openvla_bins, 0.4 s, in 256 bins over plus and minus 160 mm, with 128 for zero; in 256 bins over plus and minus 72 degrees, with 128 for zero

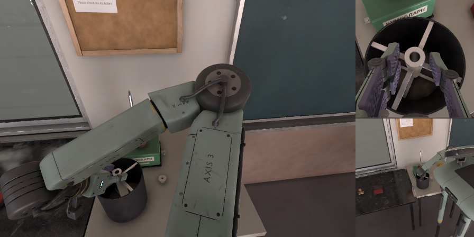R -192 172 514, 21 22 95, 95 19 -25, 41. Base. Camera 614, 0 -81 -59

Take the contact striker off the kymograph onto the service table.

127 124 122 128 128 128 97 128 128 128
